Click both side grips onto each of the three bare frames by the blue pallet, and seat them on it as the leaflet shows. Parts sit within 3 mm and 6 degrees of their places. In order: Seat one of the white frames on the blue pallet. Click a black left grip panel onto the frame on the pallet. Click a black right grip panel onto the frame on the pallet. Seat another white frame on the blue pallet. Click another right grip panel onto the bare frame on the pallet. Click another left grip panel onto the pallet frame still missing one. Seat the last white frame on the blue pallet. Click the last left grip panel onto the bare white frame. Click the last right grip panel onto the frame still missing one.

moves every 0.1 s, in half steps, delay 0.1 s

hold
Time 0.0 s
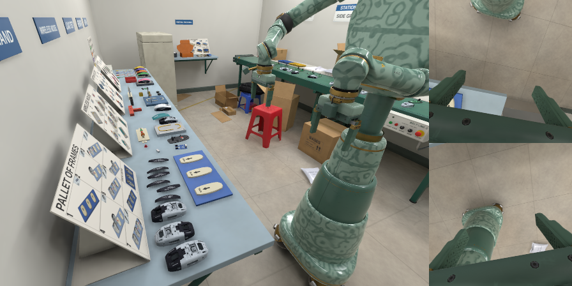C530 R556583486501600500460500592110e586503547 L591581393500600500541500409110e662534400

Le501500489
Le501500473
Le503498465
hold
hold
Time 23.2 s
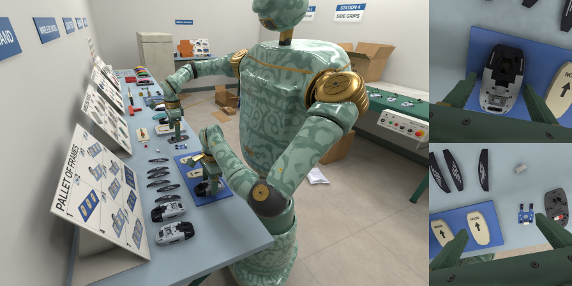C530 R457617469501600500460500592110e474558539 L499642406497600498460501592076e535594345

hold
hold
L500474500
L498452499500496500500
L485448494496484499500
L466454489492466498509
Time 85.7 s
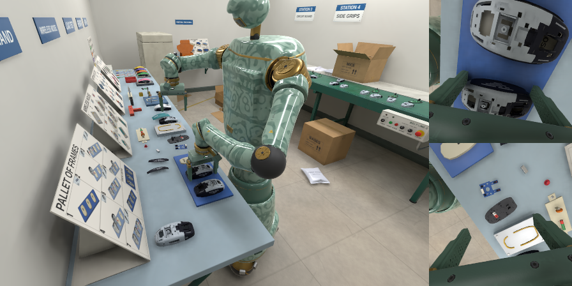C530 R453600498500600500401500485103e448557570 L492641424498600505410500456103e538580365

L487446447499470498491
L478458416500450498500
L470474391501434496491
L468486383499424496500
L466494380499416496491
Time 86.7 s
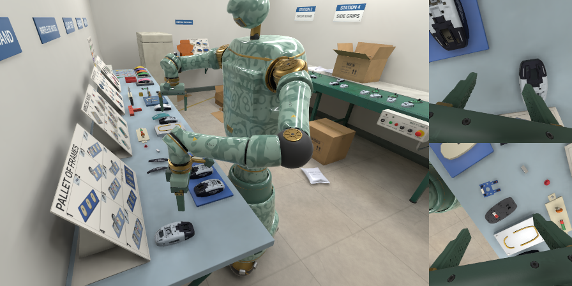C530 R453600498500600500401500485103e448557570 L477629373500600502504502400076e546564354

L481520429498462501500
L486528457498478500500
L494532482
L499520498
L500506500
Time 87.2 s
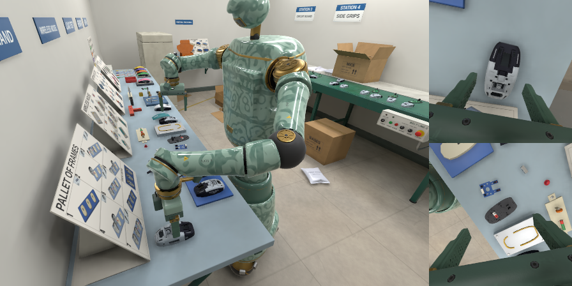C530 R453600498500600500401500485103e448557570 L473635357501600501535501406076e543565356

L502500500500500502500
hold
hold
L500514502
L500526500
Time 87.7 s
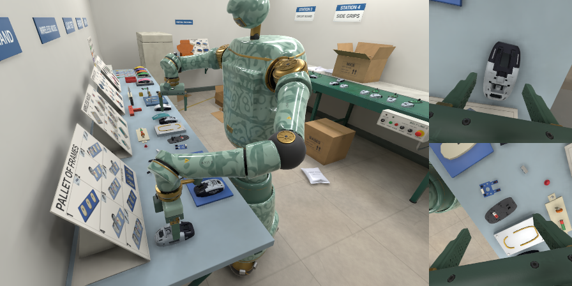C530 R453600498500600500401500485103e448557570 L473636356500600500535500406076e543566356

L500532500
L500534500
L500528500498500500500
L500518500
L502510500
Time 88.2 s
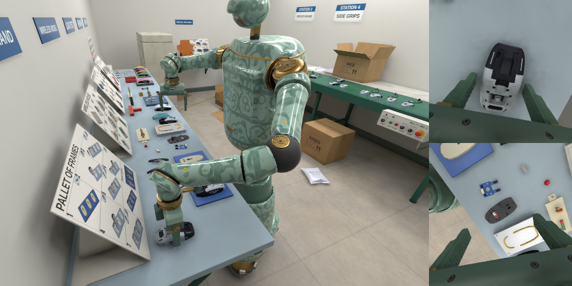C530 R453600498500600500401500485103e448557570 L473644356500600500535500406076e542570358

hold
hold
L500498502500500500477
hold
hold
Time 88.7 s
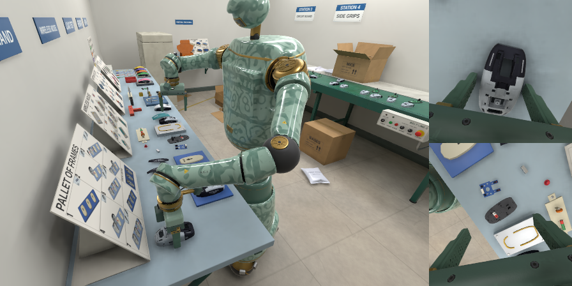C530 R453600498500600500401500485103e448557570 L473646357500600500535500406074e542570358

hold
hold
L500492500
L502482500
L502468500
L500462500
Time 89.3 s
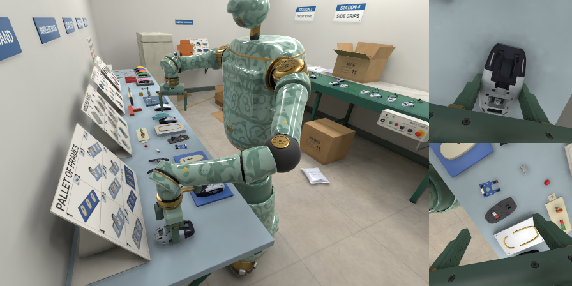C530 R453600498500600500401500485103e448557570 L473643357500600500535499406057e542569358

L500474500
L500490500
hold
hold
L501482504
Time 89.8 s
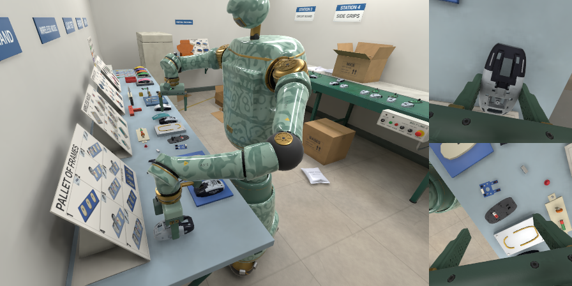C530 R453600498500600500401500485103e448557570 L473639356500600500535500406057e543567357

L501464513
L502460532500510500500
L505468553500524500500
L503474577500544500500
L504482592500564498500
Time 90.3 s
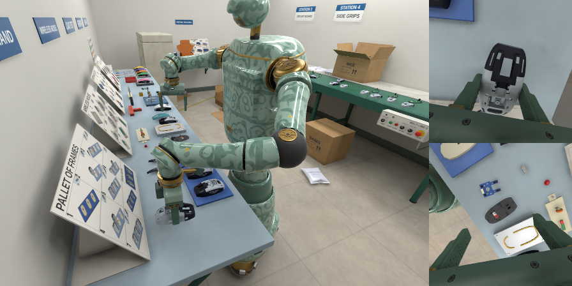C530 R453600498500600500401500485103e448557570 L473630365499600499522499402057e544564355

L506490600500580498500
L505496602500590500500
L506498600500594500500
L504498598500596498500
L504500592500594498500
